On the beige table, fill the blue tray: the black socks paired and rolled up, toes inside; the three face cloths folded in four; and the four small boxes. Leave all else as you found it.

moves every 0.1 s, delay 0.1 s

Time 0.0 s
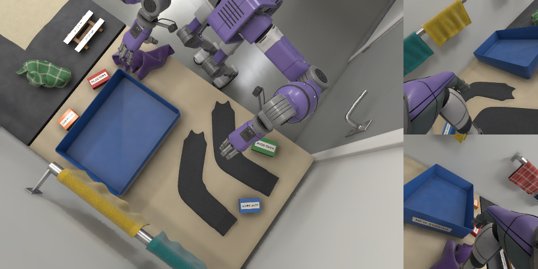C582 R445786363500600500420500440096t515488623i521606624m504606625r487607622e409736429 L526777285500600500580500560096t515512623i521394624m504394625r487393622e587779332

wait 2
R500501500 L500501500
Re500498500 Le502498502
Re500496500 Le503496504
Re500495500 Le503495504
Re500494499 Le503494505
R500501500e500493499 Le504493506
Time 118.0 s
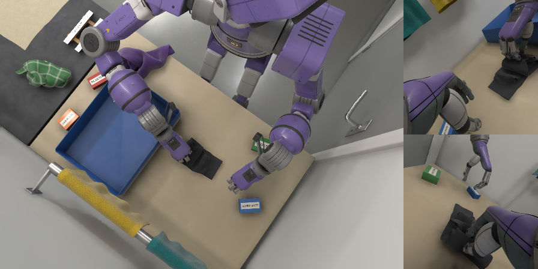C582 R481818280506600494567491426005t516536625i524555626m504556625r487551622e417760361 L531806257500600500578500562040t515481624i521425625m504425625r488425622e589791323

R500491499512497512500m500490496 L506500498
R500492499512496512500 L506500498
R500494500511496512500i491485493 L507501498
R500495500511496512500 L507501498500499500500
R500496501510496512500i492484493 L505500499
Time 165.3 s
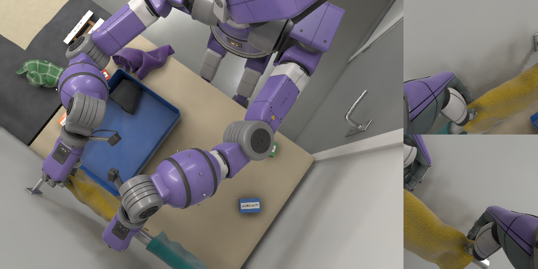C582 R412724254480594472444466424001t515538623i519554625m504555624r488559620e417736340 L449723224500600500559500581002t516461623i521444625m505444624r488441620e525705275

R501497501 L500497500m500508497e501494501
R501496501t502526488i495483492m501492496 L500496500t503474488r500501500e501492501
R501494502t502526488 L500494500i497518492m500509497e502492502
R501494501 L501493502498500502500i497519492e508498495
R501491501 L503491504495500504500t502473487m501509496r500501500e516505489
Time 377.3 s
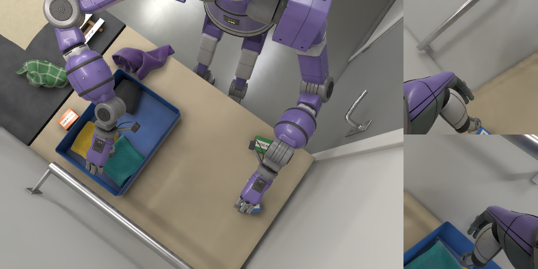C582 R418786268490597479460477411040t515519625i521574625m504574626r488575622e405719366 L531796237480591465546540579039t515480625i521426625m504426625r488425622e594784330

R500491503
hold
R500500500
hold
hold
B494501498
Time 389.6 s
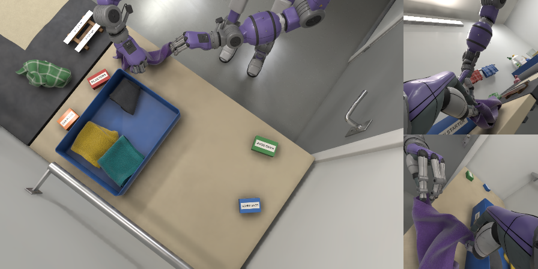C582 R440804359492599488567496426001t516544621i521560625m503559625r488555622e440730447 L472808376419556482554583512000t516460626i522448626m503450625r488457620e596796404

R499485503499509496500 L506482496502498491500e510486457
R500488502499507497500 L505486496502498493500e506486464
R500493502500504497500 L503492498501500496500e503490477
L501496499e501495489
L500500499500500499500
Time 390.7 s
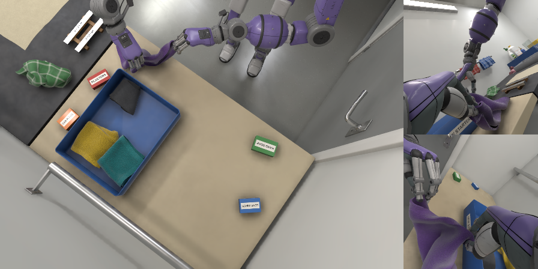C582 R439797360498599488556491417001t516544621i521560625m503559625r488555622e438727452 L475800374428567482565574516000t517459625i522448626m503450625r488457620e600789385

R500495499500504500500 L504496495496512509500
R501493499499504499500 L504494494496512509500
R501492499499505499500 L505492493496510508500
R501491498500505499500 L505492492497510506500e502499497
R502490498500505499500 L505491491497510504500e500497495
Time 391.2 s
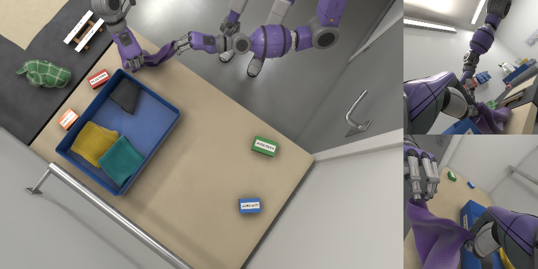C582 R440794360498599487549490414001t516544621i521560625m503559625r488555622e438725454 L476797372417555493555583498000t516459625i522448626m503450625r488457620e603788381

R501488498499505500500 L505490491497510503500
R502488499499506500500 L506487490497511502500
R502488498499506499500 L506486490497511500500t503466483
R504481497499508499500 L508480486496509496500
R506474498499510499500e499481506 L511472481495506493500
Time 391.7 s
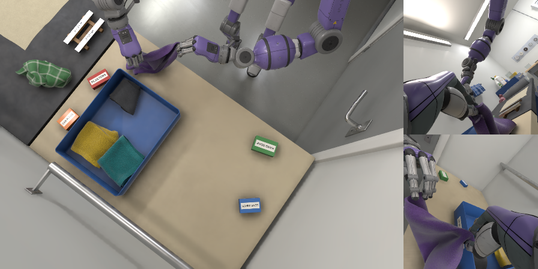C582 R441788358498599486540488409001t515544621i521560625m503559625r488555622e437721456 L479791367414551507550585483000t516459625i522448626m503450625r488457620e603783374

R508470497499513498500e500477507 L514467477493503491500
R510472498499514498500e501478506 L515469476493499489500
R510476498498512499500r500499500 L514474477495496490500
R510485499499509499500 L512483481497495493500
R506492500500506499500 L507491489498497496500
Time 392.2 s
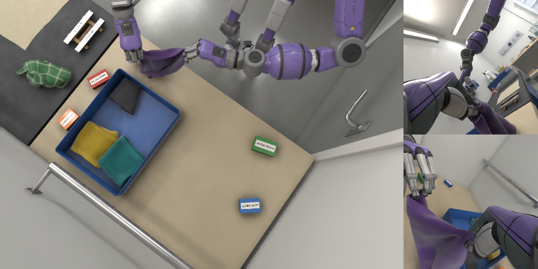C582 R445774357496599484519485403001t515544621i521560625m503559625r488554622e438710459 L487776356424565503562573473000t516459625i522448626m503450625r488457620e611757352

R502497500
L500499500
hold
L500500500
hold
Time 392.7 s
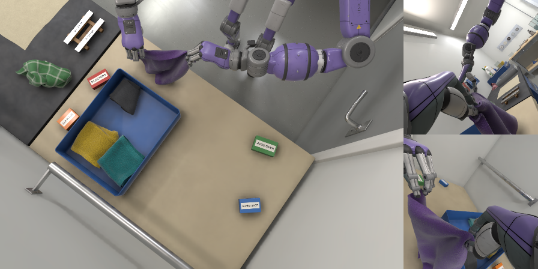C582 R447772357496599485514485402001t515544621i521560625m503559625r488554622e438709459 L489774353427568500566571474000t516459625i522448626m503450625r488457620e613751349

hold
hold
hold
hold
hold
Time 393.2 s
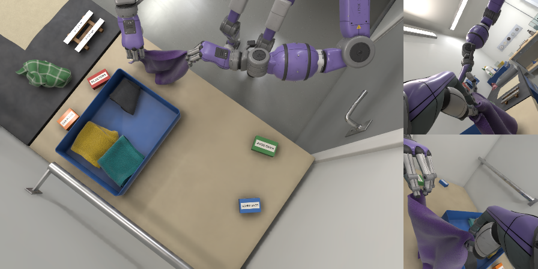C582 R447772357496599485514485402001t515544621i521560625m503559625r488554622e438709459 L489774353427568500566571474000t516459625i522448626m503450625r488457620e613751349

hold
hold
hold
hold
hold
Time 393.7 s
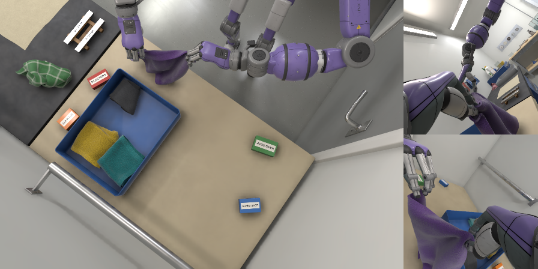C582 R447772357496599485514485402001t515544621i521560625m503559625r488554622e438709459 L489774353427568500565571474000t516459625i522448626m503450625r488457620e613751349

hold
hold
hold
hold
hold
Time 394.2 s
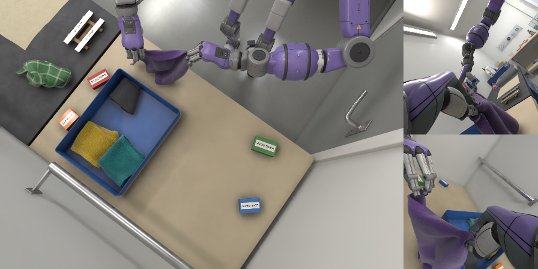C582 R447772357496599485514485402001t515544621i521560625m503559625r488554622e438709459 L489774353427568500565571474000t516459625i522448626m503450625r488457620e613751349

hold
hold
hold
hold
hold
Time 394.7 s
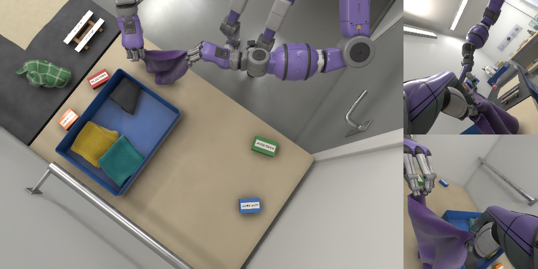C582 R447772357496599485514485402001t515544621i521560625m503559625r488554622e438709459 L489774353427568500565571474000t516459625i522448626m503450625r488457620e613751349

hold
hold
hold
hold
hold
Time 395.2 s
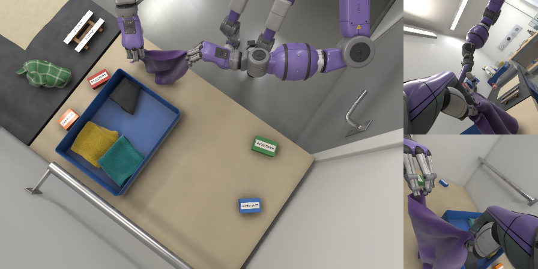C582 R447772357496599485514485402001t515544621i521560625m503559625r488554622e438709459 L489774353427568500565571474000t516459625i522448626m503450625r488457620e613751349

hold
hold
hold
hold
hold
hold
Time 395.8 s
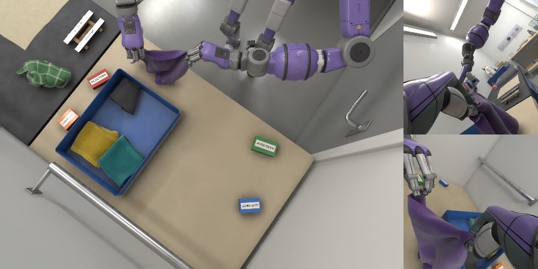C582 R447772357496599485514485402001t515544621i521560625m503559625r488554622e438709459 L489774353427568500565571474000t516459625i522448626m503450625r488457620e613751349

hold
hold
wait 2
Le500503502
Le501509504
Le501514507
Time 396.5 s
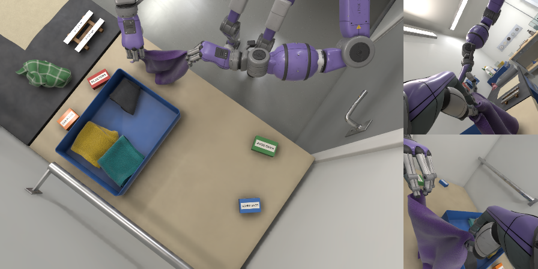C582 R447772357496599485514485402001t515544621i521560625m503559625r488554622e438708459 L489774353426568499565571474000t516459625i522448626m503450625r488457620e613752349

L500500501e500517509
Le499519511
Le498524514
Le496526517
Le494528520
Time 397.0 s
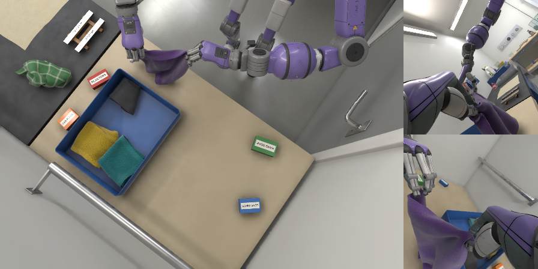C582 R447772357496599485514485402001t515544621i521560625m503559625r488554622e438709459 L489774353427568500566571474000t516459625i522448626m503450625r488457620e612761354

Le491529522
Le488530524
Le485528526
Le489518518
L500500499
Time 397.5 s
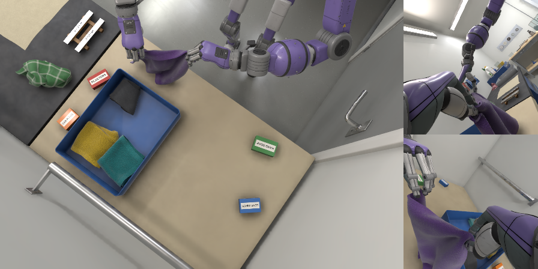C582 R447772357496599485514485402001t515544621i521560625m503559625r488554622e438709459 L489774353427568500566571474000t516459625i522448626m503450625r488457620e607777366

hold
hold
hold
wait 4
R501499500499501500500 L501499499500499500500
R505495500499504499500 L505494493499496498500
